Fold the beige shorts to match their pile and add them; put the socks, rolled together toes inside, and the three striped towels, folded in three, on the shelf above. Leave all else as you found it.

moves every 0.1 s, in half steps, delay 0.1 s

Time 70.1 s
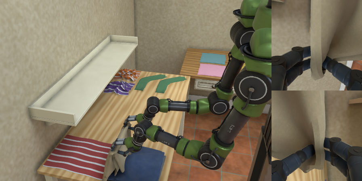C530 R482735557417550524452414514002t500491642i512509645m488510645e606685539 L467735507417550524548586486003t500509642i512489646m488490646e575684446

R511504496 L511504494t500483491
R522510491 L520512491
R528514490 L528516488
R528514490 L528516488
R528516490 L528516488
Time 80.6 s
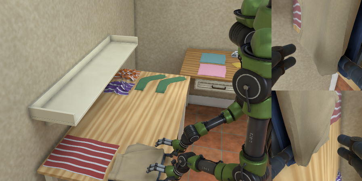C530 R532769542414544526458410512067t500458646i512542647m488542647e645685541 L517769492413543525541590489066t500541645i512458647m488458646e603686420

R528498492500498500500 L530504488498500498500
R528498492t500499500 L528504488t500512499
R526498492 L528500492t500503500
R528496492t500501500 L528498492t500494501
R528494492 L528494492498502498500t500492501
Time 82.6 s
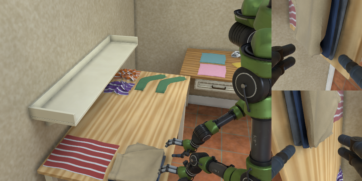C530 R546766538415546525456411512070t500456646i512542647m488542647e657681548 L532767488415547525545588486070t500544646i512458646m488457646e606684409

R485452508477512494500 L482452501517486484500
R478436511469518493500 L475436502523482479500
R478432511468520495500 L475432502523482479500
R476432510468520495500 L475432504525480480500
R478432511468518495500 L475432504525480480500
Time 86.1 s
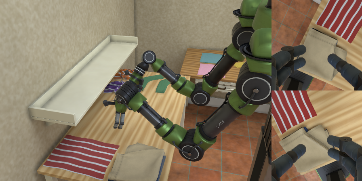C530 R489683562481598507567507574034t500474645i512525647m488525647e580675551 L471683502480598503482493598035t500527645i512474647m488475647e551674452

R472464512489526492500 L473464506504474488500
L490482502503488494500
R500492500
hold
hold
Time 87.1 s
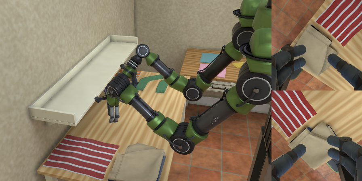C530 R484678564487599503577508563034t500474645i512525647m488525647e575672553 L466678503487599504468492594035t500527645i512474647m488475647e546671454

L503498496
hold
hold
hold
R502502498 L502500500
R502508498e498508500 L502508500e496506501
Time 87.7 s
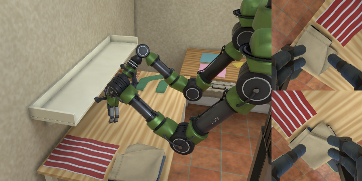C530 R484678564486599503577508563034t500474645i512525647m488525647e575672553 L466678503487599504468492594035t500527645i512474647m488475647e546671454

R502518498e498518500 L502518498e496516501
R502528498e498530502 L502528498e496530501
R502538500e498540502 L502538498e496540501
R502548500e498548500 L502548498e498546502
R502558500e502552500 L502558498e500552500
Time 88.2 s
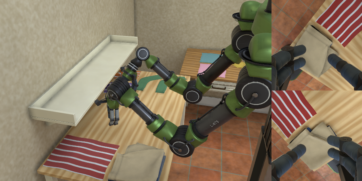C530 R484683564486599504577508563034t500474645i512525647m488525647e575677553 L466683503487599504468492594035t500527645i512474647m488475647e546675454

R502560498e502554498 L502562498e502552498
R502556498e502552498 L504556499e500550500
R502550498e500550500 L504550499e498548502
R502548498e498548500 L502548498e498548502
R502550498e498550500 L502550498e498548502
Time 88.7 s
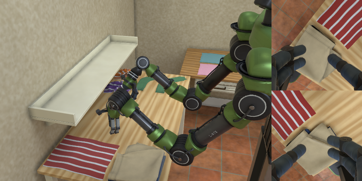C530 R484697564486599504577508563034t500474645i512525647m488525647e575691552 L467697503487599504468492594035t500527645i512474647m488475647e547690453

R502548498e498548500 L502548498e496548501
R502548498e498550500 L502548500e496548501
R502546498e498550502 L502546500e496548501
R502548498e498550500 L502548498e496548501
R502548498e498548502 L502546498e496548501
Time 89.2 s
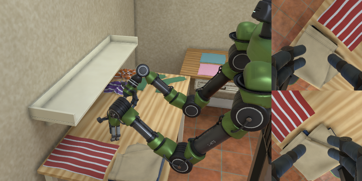C530 R484707564486599504577508563034t500474645i512525647m488525647e575700552 L466707503487599504468492594035t500527645i512474647m488475647e547699453

R502550500e498550500 L502548498e498548502
R502550500e500550500 L502550498e498548502
R502548500e498548500 L502548498e496548501
R502546498e498548500 L502548498e496548501
R502548498e498550500 L502550498e498548502
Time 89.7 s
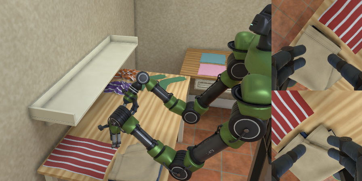C530 R484720564486599504577508563034t500474645i512525647m488525647e575713552 L466720503487599504468492594035t500527645i512474647m488475647e547712453

R502548498e498550500 L502548498e498548502
R502548498e498550500 L502548500e498548502
R502548498e498550500 L502546500e496548501
R502548498e498550500 L502550500e498548502
R502548500e498550500 L502548498e498548502
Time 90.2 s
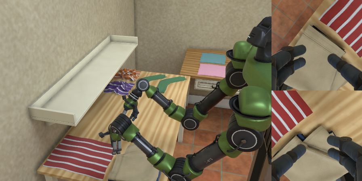C530 R484731564486599504577508563034t500474645i512525647m488525647e575725552 L466731503487599504468492594035t500527645i512474647m488475647e546723453

R502544500e498548502 L502546498e496548501
R502538500e494546501 L502538498e493546503
R502528498e494536501 L502528498e493536503
R502516498e496522501 L502516498e493520503
hold
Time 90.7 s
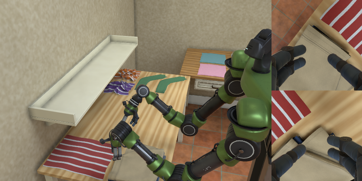C530 R484739564486599503577508563034t500474645i512525647m488525647e575733553 L466739503487599504468492594035t500527645i512474647m488475647e546732454

hold
hold
R480522501500500498500t500501500i500499500m500499500 L481522505498500498500t500499500i500501500m500501500
R457544505499500496500t500506499i500495499m500495499 L460544512499500494500t500494499i500505499m500505499
R440560507497500493500t500502500i500498500m500498500 L443560516497500491500t500498500i500502500m500502500
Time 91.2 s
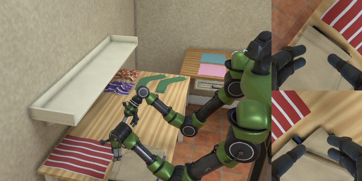C530 R483742564487599503577508563033t500474645i512525647m488525647e573733553 L465742504488599503468493594034t500526645i512475647m488475647e544732454

R436562506497502491500t500506499i500495499m500495499 L441562517497500491500t500493498i500506498m500506498
R438562507499500492500t500499500i500501500m500501500 L443562517497500493500t500501500i500500501m500499500
R440560507499500494500 L445560518499500494500t500502501i500499501
R440560507499500494500t500497501 L443558516499500496500i500498501
R443558505499500494500 L445556516499500496500t500501501m500499501
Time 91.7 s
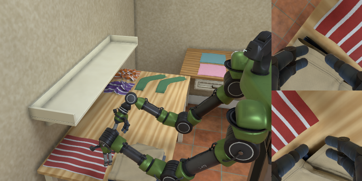C530 R470755566494600502578504563028t500477645i512522646m488522646e566728554 L453755507494600501468497595028t500523645i512478647m488478646e537726457

R457552503499500496500 L460550510499500496500
R475544502498500498500 L477544507
R490536502500500498500 L490538502500500498500
R496534501500500498500 L496534501500500498500
R496534501500500498500 L496534501500500498500
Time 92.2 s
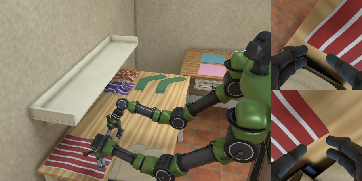C530 R461767567498600501578501563031t500476646i512523646m488523646e559721555 L444767510499600500468499595030t500524646i512477647m488477647e530718459

R494534501498500498500 L494534501498500498500
R496534501 L496536501
R498536500 L500536500
R502536498 L502534498
R502534498 L502534498
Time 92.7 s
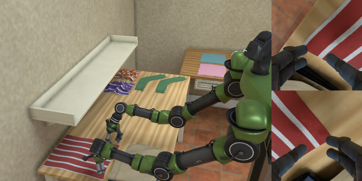C530 R459776568500600500578500563031t500476646i512523646m488523646e557719556 L443776510500600499468501595030t500524646i512477647m488477647e529716460

R504534499 L502534498
R502534498 L502532498
R502522500 L502522498
hold
hold
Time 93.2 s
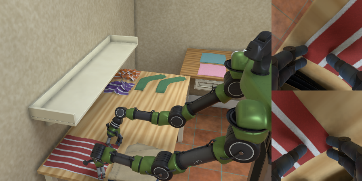C530 R459782568500600500578500563031t500476646i512523646m488523646e557719556 L443783510500600499468501595030t500524646i512477647m488477647e528716460

hold
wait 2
L504496501
R505498497 L506496501
hold
hold
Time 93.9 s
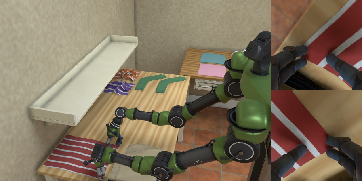C530 R460783568500600500578500563031t500476646i512523646m488523646e557719556 L443783510500600499468500595030t500524646i512477647m488477647e528716460

L502496498
hold
R502498500
L502498498
R502500500 L502502498
R502504498 L504504499
R502504498 L504504499
R502504498 L504504499
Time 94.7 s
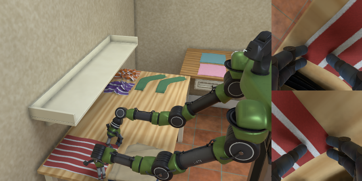C530 R460783568500600500578500563031t500476646i512523646m488523646e557719556 L443783510500600499468500595030t500524646i512477647m488477647e528716460

R502504498 L502504498
R502504498t500502499i500499500m500499500 L502504500t500497499i500502499m500502499
R500504498t500508498i500495499m500495499 L502506500t500493498i500506499m500506499
R499504496t500516494i500489497m500489497 L502506502t500486495i500511497m500511497
R499504496t500523490i500483494m500483494 L502504502t500479491i500516494m500516494
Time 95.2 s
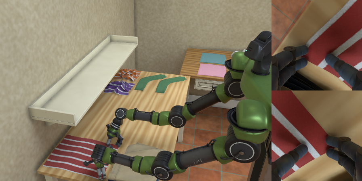C530 R460784568500600500578500563027t500478645i512522646m488522646e557719556 L443784510500600500468500595026t500521645i512479646m488479646e528715460

R499502496t500520490i500483494m500483494 L501502504t500479491i500517494m500517494
R499500496t500513494i500487496m500487496 L501500504i500513496m500513496
Rt500507498i500492498m500492498 Lt500497501i500505500m500505500
R501498496i500492498m500493498 L504498503t500513508i500491505m500491505
R499500496t500508497i500491497m500492497 L502498502t500506505i500497503m500497503
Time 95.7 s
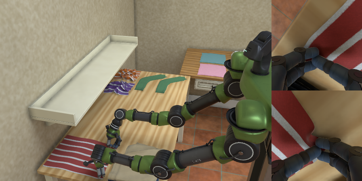C530 R459785567500600500578500563000t500498638i512507642m488506642e556718556 L443785511500600499468501595000t500502639i512495642m488494642e527714461

R499504496t500509496m500491497 L501500504t500508506i500496504m500496504
R499506496t500510496i500490496 L502502502t500501503i500500503m500500503
R499506496m500491497 L502504502t500500502i500501502m500501502
Rt500511495i500489496m500491496 L502506502t500498501i500503501m500503501
R501504496m500490496 L502506502t500496500i500505500m500504500
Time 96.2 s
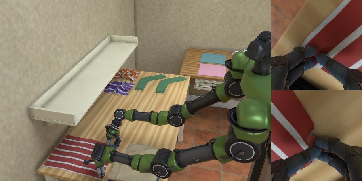C530 R458785566499600500578501563000t500498639i512506643m488505642e555717556 L443784512500600499468500595000t500508645i512492646m488492646e527713461

Rt500511494 Li500505500m500505500
Rt500512494i500488496 Lt500496500i500505500m500505500
Ri500488495m500489495 L504504499t500496500i500505500m500505500
Lt500496498i500504498m500503498
Rt500513493 Lt500486492i500512494m500511494
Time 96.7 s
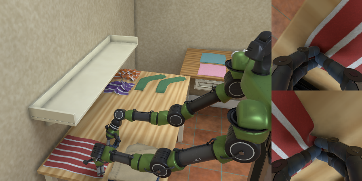C530 R458785566499600500578501563000t500498640i512505643m488504643e555717556 L442784513499600500468500595000t500505646i512496647m488496647e526713462

Ri500488495 Lt500477486i500519490m500518490
Lt500476485i500520489m500520490
Rm500488495
Lt500479487
Ri500487495
R504506499t500514492i500487494
hold
Rm500488494
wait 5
L502490498
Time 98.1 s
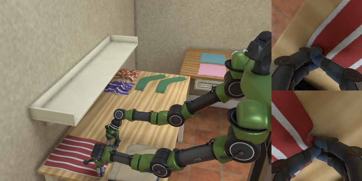C530 R458785566499600500578501563000t500498641i512505644m488504643e555717556 L442784512500600499468500595000t500501643i512499646m488500645e526713462

L505484497t500480488i500517491m500516491
L503484494502500498500t500491493i500507495m500506495
L501490492t500512500i500488500m500487500
Lt500526502i500476501m500477501
L501496496i500479502
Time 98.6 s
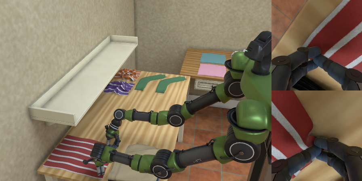C530 R458785566499600500578501563000t500498641i512505644m488504643e555717556 L442782512500600500468500595000t500506642i512495645m488495645e527714461

Lt500518502i500482501m500482501
hold
hold
hold
hold
hold
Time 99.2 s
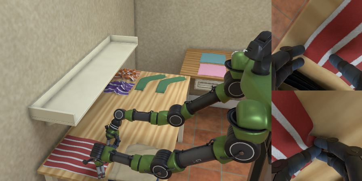C530 R457785566499600500578501563000t500498641i512505644m488504643e555717556 L442782511501600500468500595040t500529645i512472646m488472646e527714461

hold
hold
hold
L502500500
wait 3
L497500504
L495500509
L494502513500500502500
L496504514
L497502510
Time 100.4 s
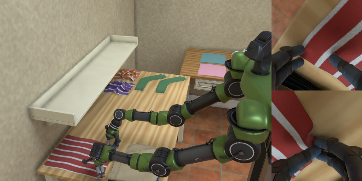C530 R457785566499600500578501563000t500498641i512505643m488504643e555717556 L441782513501600500468500595040t500529645i512472646m488472646e525711462

hold
hold
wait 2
L502502498
L502504498
L502506498
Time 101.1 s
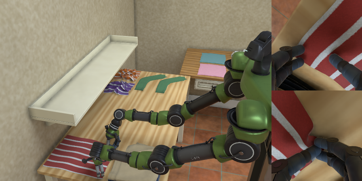C530 R457785566499600500578501563000t500498641i512505643m488504643e555717556 L441783514500600500468500595040t500529645i512472646m488472646e524709463

L502506498
L502508498
L504510499
hold
L504508499t500498500i500502500m500502500
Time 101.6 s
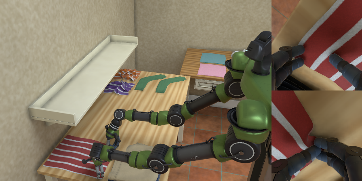C530 R458785566499600500578501563000t500498641i512504643m488504643e555717556 L440784514500600500468500595040t500529645i512472646m488472646e523708463

Lt500494499i500504500m500504500
L504506499t500488496i500509498m500509498
Lt500483495i500513497m500513497
Lt500485495i500513497m500513497
L504504501
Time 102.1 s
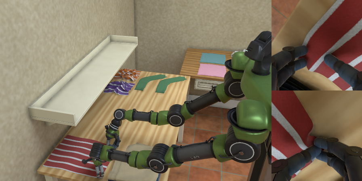C530 R457785566499600500578501563000t500498641i512505643m488504643e555717556 L440784514500600500468500595016t500515641i512482644m488482644e523708463

L504504501t500498500i500504500m500504500
L504504501t500503503i500500502m500500502
Lt500505504i500497503m500497503
L504506499t500505503
L504508499t500503502m500497502
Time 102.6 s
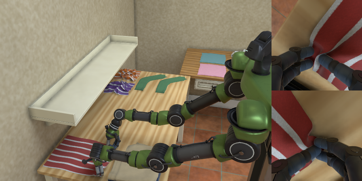C530 R458785566499600500578501563000t500498641i512504643m488504643e555717556 L440784515500600500468500595008t500512642i512487644m488487644e523707464

L504508499t500504502i500496502m500496502
L504508499t500506502i500494502m500494502
L504506499t500508502i500493502m500493502
Lt500508502i500493502
Lt500508502i500493502m500493502
